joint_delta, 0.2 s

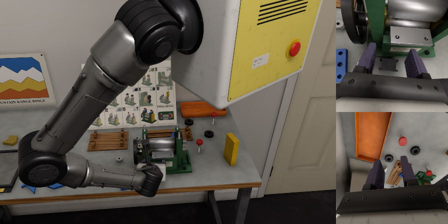R joints 56 60 -98 114 57 -65 -26, 369 -299 188, 0 0 -100, -100 3 0, 35. L joints 22 44 -111 104 -68 -52 -69, 213 130 75, 68 -54 -50, -62 -78 0, 60. Torso joints 703. Base. Camera -422 521 830, 66 -48 -57, -59 -81 -1

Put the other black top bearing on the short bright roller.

L500500500499499500501500 B500500500
